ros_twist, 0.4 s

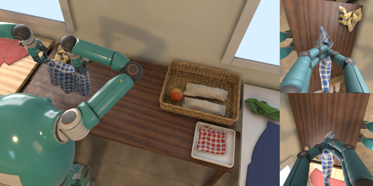R 396 -98 1094, 25 1 -97, -97 -5 -25, 0, tips 0 -7 145, 12 5 146, -12 5 147. L 394 130 1098, 25 0 -97, 97 -4 25, 0, tips 0 8 145, 12 -5 147, -12 -5 147. Base. Camera -327 -607 2050, 56 16 -81, 29 -96 2

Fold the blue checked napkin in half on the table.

right_twist: {linear: {x: 0.008, y: -0.034, z: 0.028}, angular: {x: 0.01, y: -0.04, z: -0.05}}
right_gripper: {position: 0.001}
right_thumb: {thumb_x: 0.000, thumb_y: 0.000, thumb_z: 0.000}
right_index: {index_x: 0.000, index_y: 0.000, index_z: 0.000}
right_middle: {middle_x: 0.000, middle_y: 0.000, middle_z: 0.000}
left_twist: {linear: {x: 0.002, y: -0.027, z: 0.026}, angular: {x: -0.02, y: -0.03, z: 0.08}}
left_gripper: {position: 0.000}
left_thumb: {thumb_x: 0.000, thumb_y: 0.000, thumb_z: 0.000}
left_index: {index_x: 0.000, index_y: 0.000, index_z: 0.000}
left_middle: {middle_x: 0.000, middle_y: 0.000, middle_z: 0.000}
cmd_vel: {linear: {x: 0.000, y: 0.000}, angular: {z: 0.000}}
